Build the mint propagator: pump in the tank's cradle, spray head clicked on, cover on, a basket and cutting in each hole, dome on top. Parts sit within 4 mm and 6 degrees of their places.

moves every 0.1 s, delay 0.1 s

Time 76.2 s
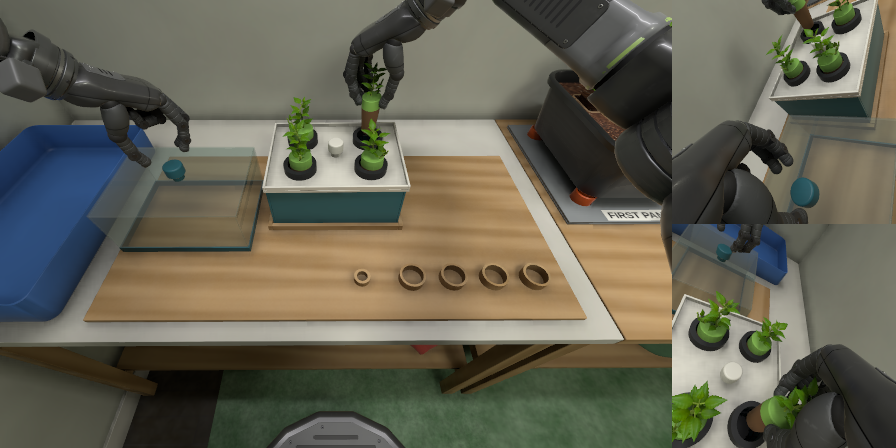C552 R513564371500600500408500538026t515525624i521566625m504566625r487560622l472563610e578537303 L429572345500600500429500429044t515483624i524424625m507424625r491460566l478461559e376561271 E500541

R502514498 L501517499t500497500i500503500m500503500
R502519499 L501520499t500495500i500505500m500505500
R500519499 L501516499i500505500
R501520499 L501510499t500496500i500505500m500505500
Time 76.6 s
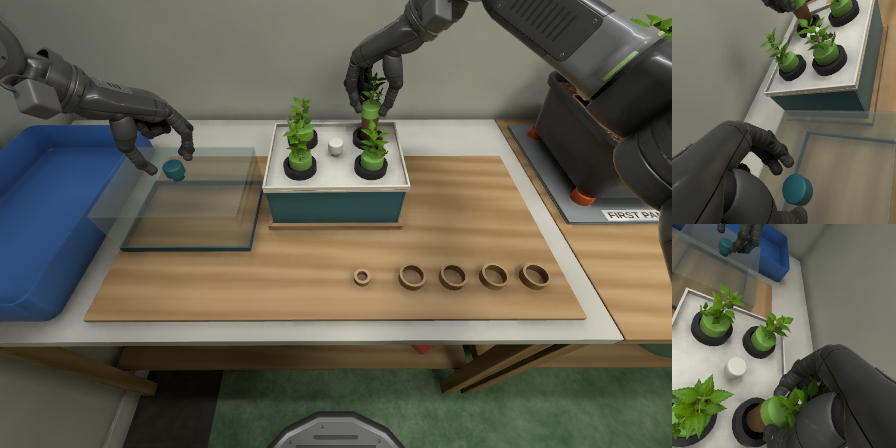C552 R513568371500600500408500538026t515525624i521566625m504566625r487560622l472563610e580540303 L429577346500600500429500429039t515480624i524426625m506426625r491460566l478461559e375563270 E500541

R501519498 Lt500496500i500505500m500505500
R501517498 L501501499t500496500i500505500m500505500
R501514499t501508498i500496499m500496499 Lt500496500i500505500m500505500
R501509499t500503500i500499500m500499500 Lt500496500i500501500m500505500
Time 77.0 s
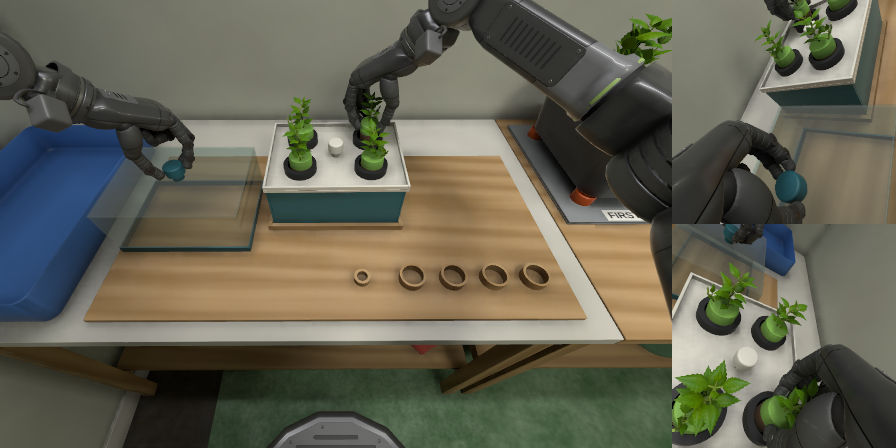C552 R513576370500600500408500538026t515525624i521566625m504566625r487560622l472563610e581544303 L429580346500600500429500429028t515475624i524432625m506432625r491460566l478461559e375564269 E500541

Rt500499500i500501500m500501500r500501500l500501500 Lt500497499i500501499m500501499
Rt500499500i500501500m500501500r500502500l500502500 Lt500493498i499503499m500502499r499500499l500500499
Rt500498500i500502500m500502500r500503500l500503500 Lt501489497i499506499m500504498r500500497l501500497
R501501499t500498500i500502500m500502500r500503500l500503500 Lt501489497i499506499r500500497
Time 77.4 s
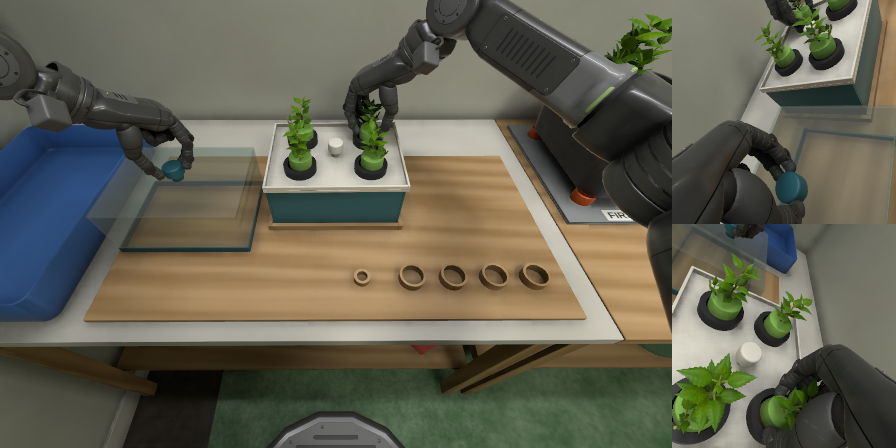C552 R513578371500600500408500538029t515524625i521568626m504567626r487561622l472564610e581545303 L429580346500600500429500429026t515475624i524433625m507434625r490460565l478461559e375564269 E500541

R501499499t500495500i500506500m500506500r500507500l500507500 L502498499t501489497m499505498r500500497l501499497
R501490499t500490500i500511500m500511500r500516500l500514500 L501490498i499506498r500500497l501499498
R501477498t500489500i500513500m500513500r500515500l499518500e495484501 L501478499l500500498
R501463498r500514500l501513499e492476500 L502462499m500505498r500500497l500500498
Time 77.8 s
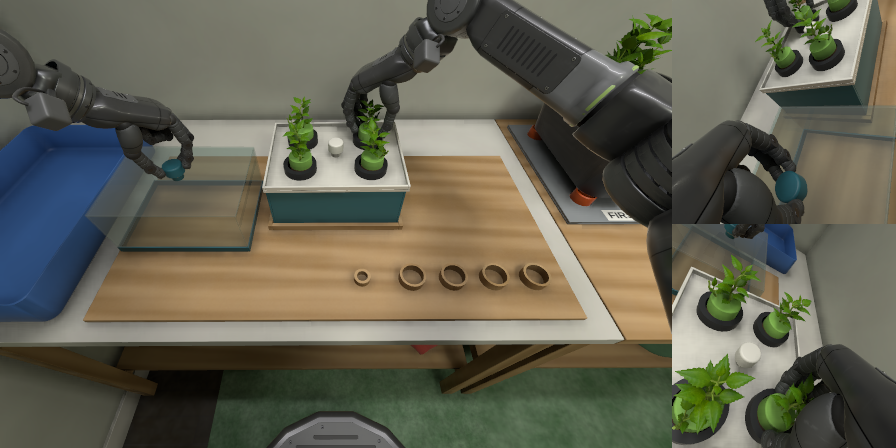C552 R513577371500600500408500538041t515518625i521574626m504574626r487570622l472572610e581544302 L429578345500600500429500429025t515474624i524434625m506434625r490460561l479460555e375564269 E500541

R502456498l501507499e488474501 L503452499
R505456497e489476500 L506446500t500489498r500499497l500499498
R509465495e495480497 L512447501
R520478492 L518449503
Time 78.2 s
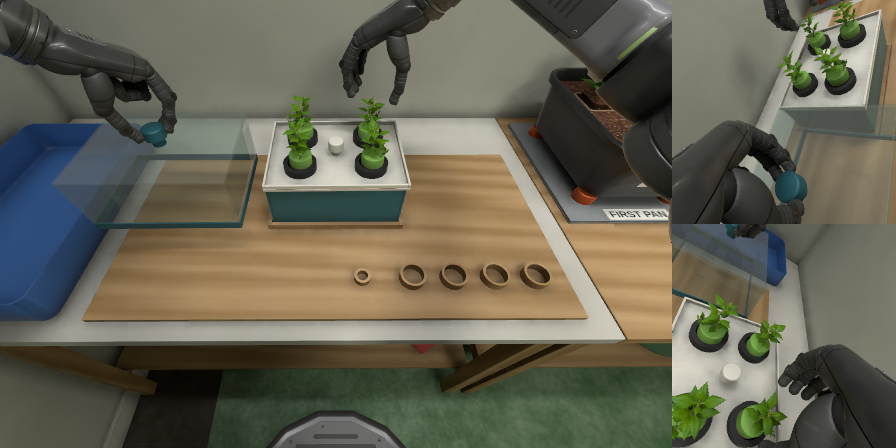C552 R514559370500600500407500538058t515511625i521583626m504583626r487584622l473586609e579534302 L430559345500600500429500429025t515474624i524434625m506434625r490460558l479460553e379556276 E500541

R532489488 L522451504499499501500r499499499l500499499
R543502484 L528453505
R548511481 L532455505e531463522
R549519481 L536459506500500501500r500499499
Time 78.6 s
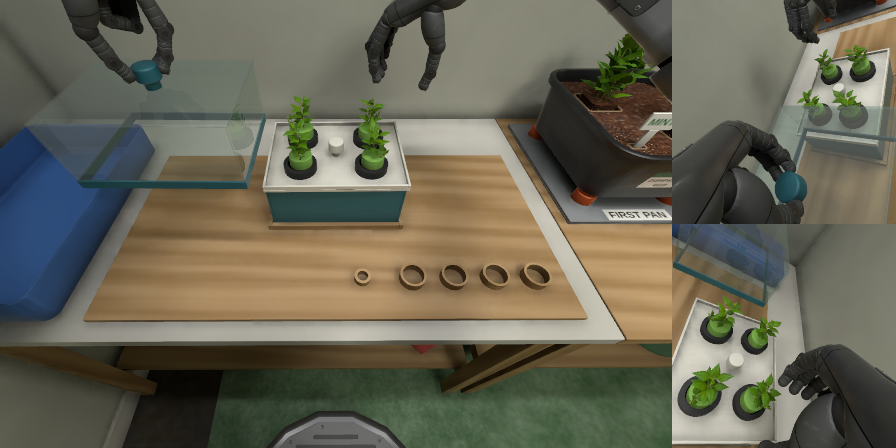C552 R526553366500600500408500538058t515510625i521583626m504583626r487584622l473586609e588533298 L439538348500600499430499429025t515474624i524434625m506434625r490458557l478459552e390544287 E500541

R546521481 L538462507
R542524483e533513478 L541467508499500501500
R536523486 L543471509
R526519489 L546475510
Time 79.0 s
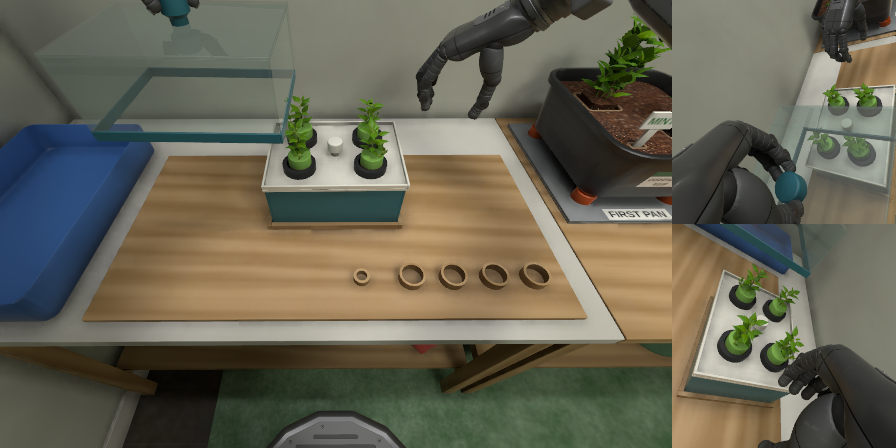C552 R545562358500600500408500538058t515510625i521583626m504583626r487584622l473586609e605540289 L455522351498600498430497429025t515474624i524434625m506434625r490458556l478458551e404529294 E500541

R515514493 L548479510500500501500
R506508496 L550485510
R501503498 L551492510499499500500
L548503510499499500500
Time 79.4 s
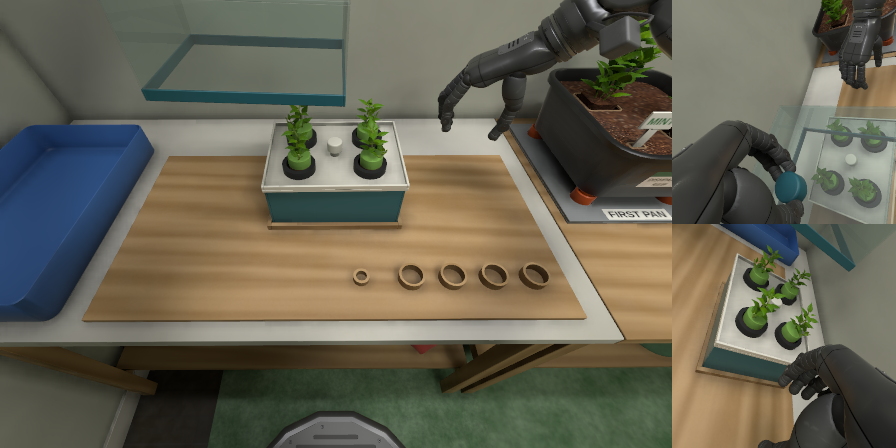C552 R553568355500600500408500538058t515510625i521583626m504583626r487584622l473586609e611543284 L475512356497600496430495429025t515474624i524434625m506434625r490458556l478458551e425518298 E500541

L544512509
L534524507500500501500
L523534504e507516507
L511544501e489528510
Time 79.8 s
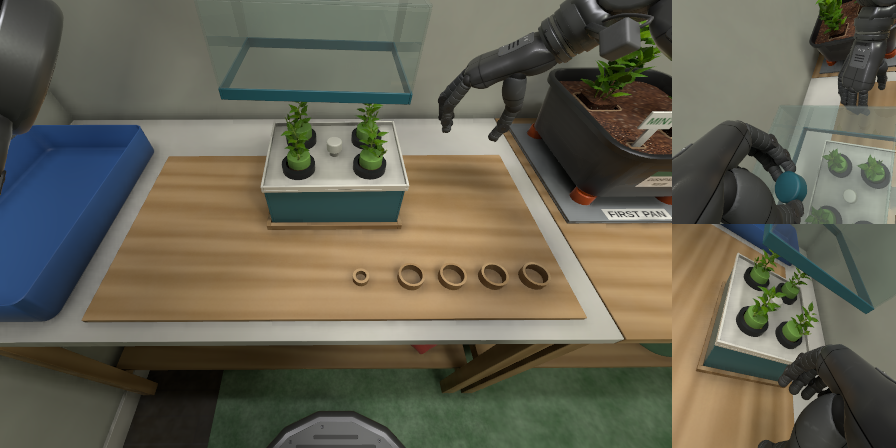C552 R553568355500600500408500538058t515510625i521583626m504583626r487584622l473586609e610543284 L494517360496600495430493429025t515474624i524434625m506434625r490458556l478458551e440516300 E500541

L502549500e481533511
L499549499e480535508
L499544498e485529506
L500531498
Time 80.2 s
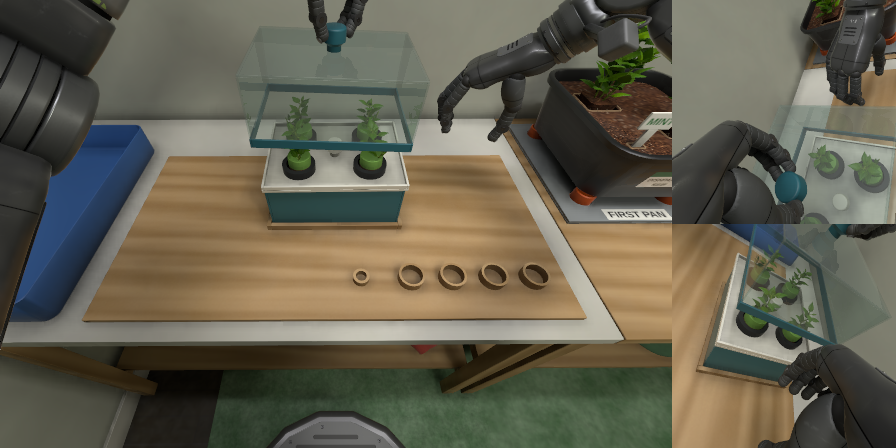C552 R552568355500600500408500538058t515510625i521583626m504583626r487584622l473586609e611543284 L498537361496600495430493428025t515474624i524434625m506434625r490458556l478458551e433530304 E500541

L499521498
L499510498
hold
hold
